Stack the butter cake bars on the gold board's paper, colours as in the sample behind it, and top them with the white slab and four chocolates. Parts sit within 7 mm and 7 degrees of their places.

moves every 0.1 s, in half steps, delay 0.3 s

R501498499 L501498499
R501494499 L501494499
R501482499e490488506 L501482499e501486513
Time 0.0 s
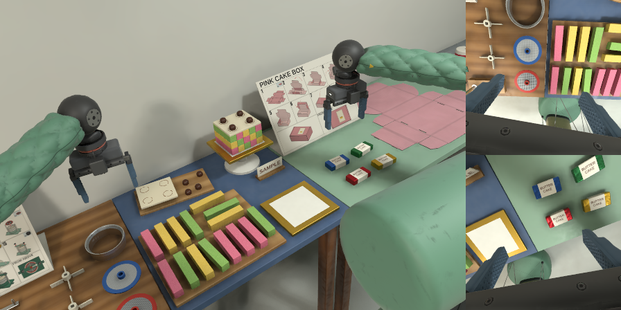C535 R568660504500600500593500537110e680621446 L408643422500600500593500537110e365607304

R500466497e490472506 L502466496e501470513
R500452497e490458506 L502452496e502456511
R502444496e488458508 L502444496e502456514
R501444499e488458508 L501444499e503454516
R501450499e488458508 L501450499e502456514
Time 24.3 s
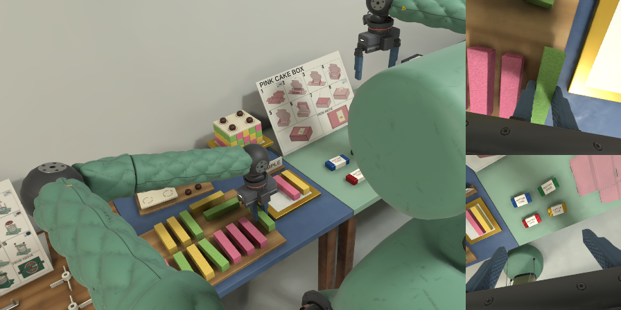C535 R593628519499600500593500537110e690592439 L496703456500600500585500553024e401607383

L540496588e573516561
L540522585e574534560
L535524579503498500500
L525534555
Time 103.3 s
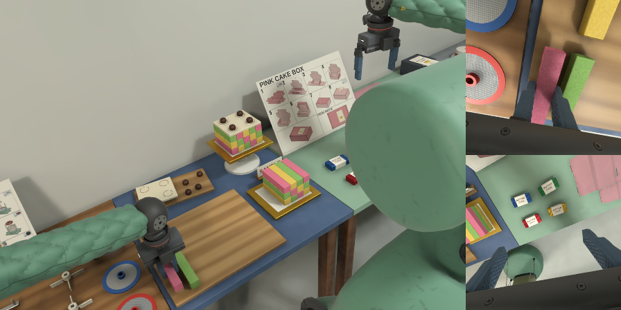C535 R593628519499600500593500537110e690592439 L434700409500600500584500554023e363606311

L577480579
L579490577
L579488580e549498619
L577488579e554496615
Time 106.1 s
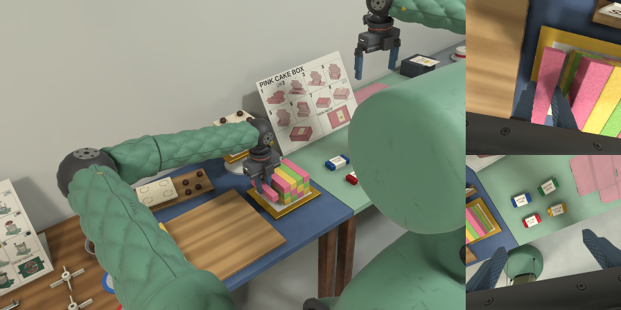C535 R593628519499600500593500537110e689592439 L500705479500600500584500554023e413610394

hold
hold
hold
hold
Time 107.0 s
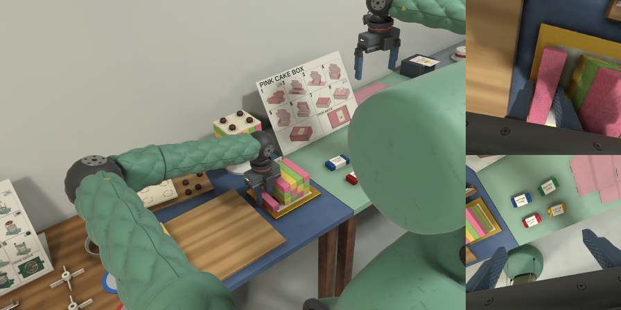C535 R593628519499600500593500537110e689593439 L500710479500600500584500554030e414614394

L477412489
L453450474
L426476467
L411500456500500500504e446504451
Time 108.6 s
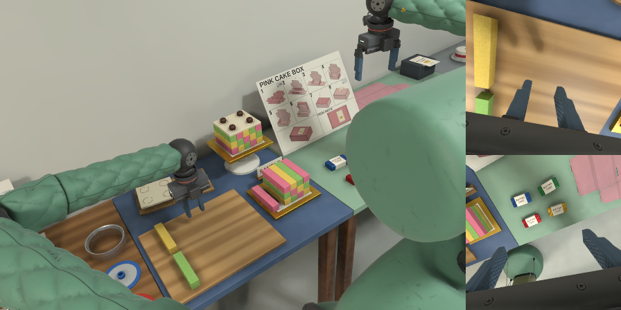C535 R592628519499600500593501537110e690593438 L440697451500600500584499554034e376604350

L430524466e483518462
L455518479e493512483
L478510487e500508500
hold
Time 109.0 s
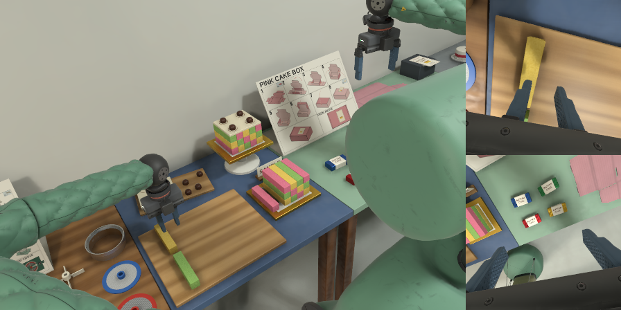C535 R593628519499600500593500537110e690594438 L425702444500600500584500554034e370607336

hold
hold
L500524500
L500546500500498500500
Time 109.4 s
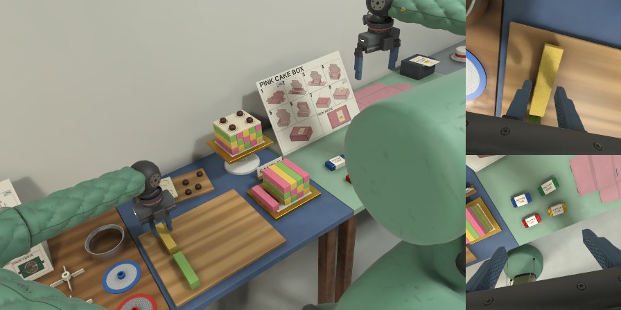C535 R593628519499600500593500537110e689594439 L422703443500600500584500554034e369607334

L501546499
L500522500
hold
hold
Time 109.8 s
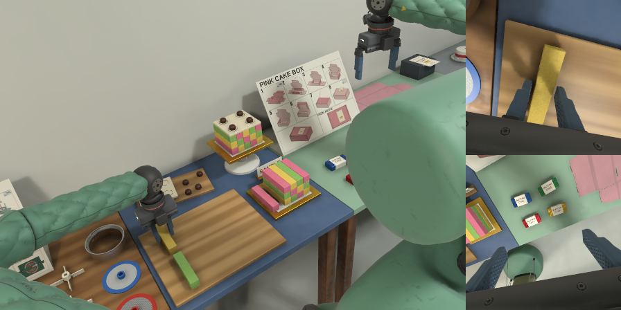C535 R593628519499600500593500537110e689594439 L422710443500600500584500555034e370611336

L500496497501500501489
hold
hold
hold
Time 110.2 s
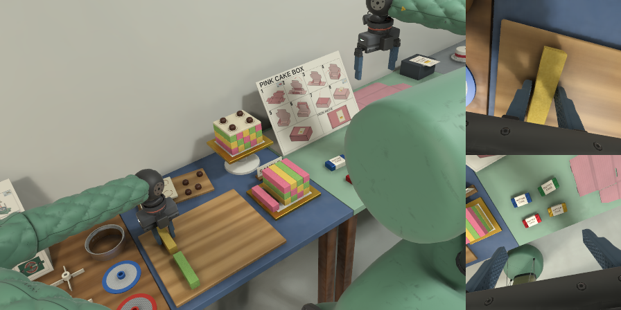C535 R593628519499600500593500537110e689594438 L422711443500600500583500555034e370611336

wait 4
L497500497
hold
hold
L500484497
L501466499
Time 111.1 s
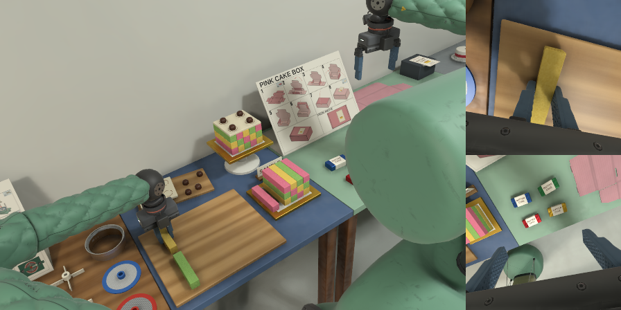C535 R593628519499600500593500537110e689594439 L422711443500600500584500555024e370611336

L512444505
L528432510
L553432520e520474544
L573440532e530474564
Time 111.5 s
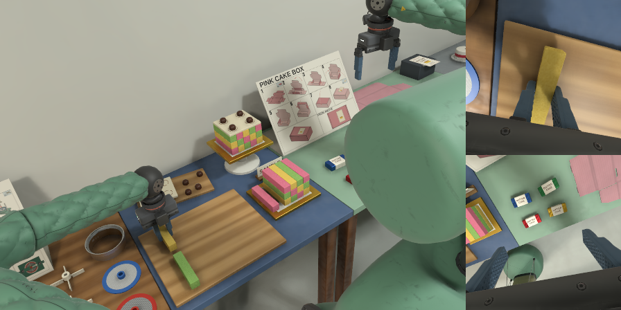C535 R593628519499600500593500537110e689594439 L424704444500600500583500555024e370609336

L590460538e539486580
Re488494511 L597476543e543496588
L601488545e549502592
Re488496511 L599488543e552502590
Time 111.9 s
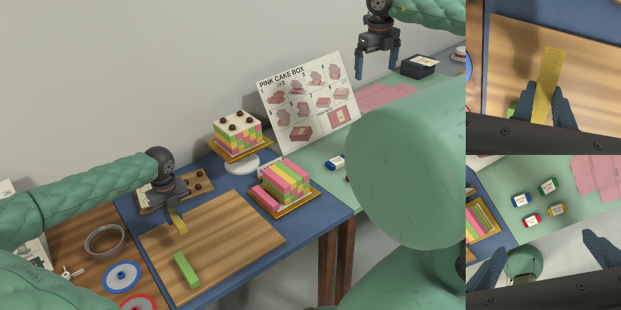C535 R593628519499600500593500537110e689595439 L437694450499600500584500555024e374604345

L600490540e555508587
Re487494509 L599484543501502499500e558502587
L598492542e563508586
L599488543e567506585
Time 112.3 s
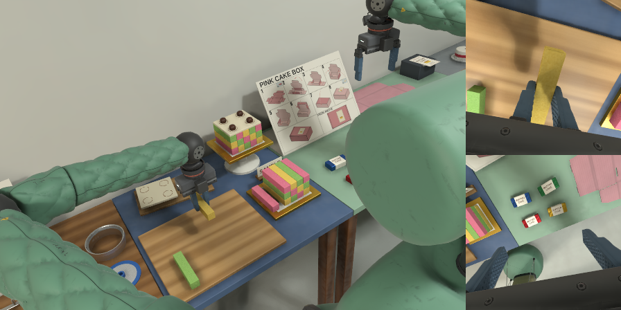C535 R593628519499600500593500537110e689594439 L458692459499600500583501555024e384603362

L599492543e571508584
L601492542e574512581
L599488543e576512577
L593496538e576516571
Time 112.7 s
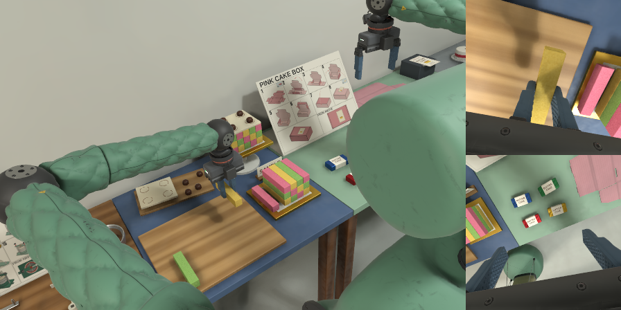C535 R593628519499600500593500537110e689594439 L481691470500600500584500554024e396603377

L573500532e566516559
Re485506510 L551502522e550514544
L526500509
hold
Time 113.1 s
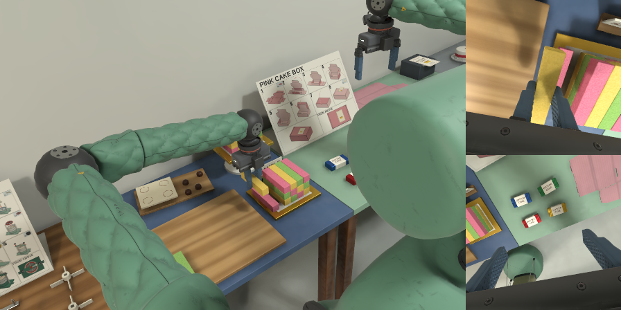C535 R593628519499600500593501537110e689594439 L497690477500600500584500554024e409603390

hold
hold
hold
hold
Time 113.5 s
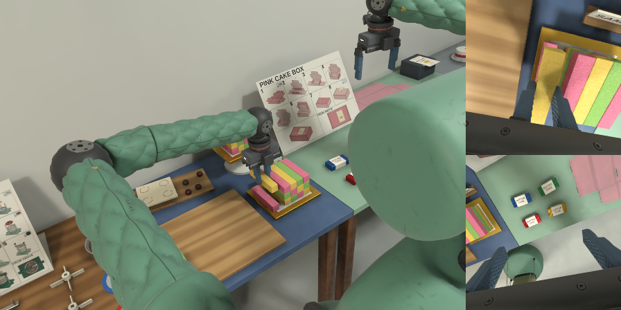C535 R593628519499600500593500537110e689594439 L500691479500600500584500554024e412603392

L499512499
L497528497499500499500
L499554496
L497568497
